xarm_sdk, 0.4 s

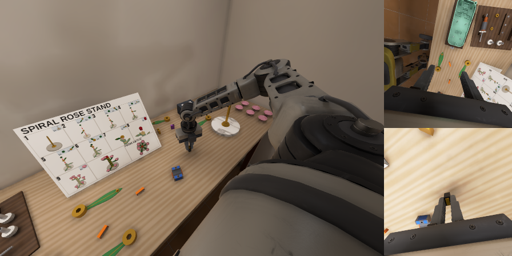R 400 -340 54, 0 0 -100, -35 -94 0, 13. L 330 200 344, 0 0 -100, 100 0 0, 60. Base. Head -45 42. Camera 99 -59 550, 53 -52 -67, -71 -71 0
right.set_servo_cartesian([399.9, -339.8, 53.7, -179.8, -0.2, -20.5])
right.set_gripper_position(99)
left.set_servo_cartesian([330.3, 199.9, 344.2, -179.9, 0.0, 90.0])
left.set_gripper_position(461)
base.move(0.0, 0.0, 0.0)
head.move(-45.0, 42.0)

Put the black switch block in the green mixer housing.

right.set_servo_cartesian([420.2, -290.0, 132.6, -180.2, -0.2, -29.9])
right.set_gripper_position(3)
left.set_servo_cartesian([330.1, 200.1, 344.2, -180.0, 0.0, 90.0])
base.move(-0.1, 0.0, 0.0)
head.move(-44.9, 42.0)
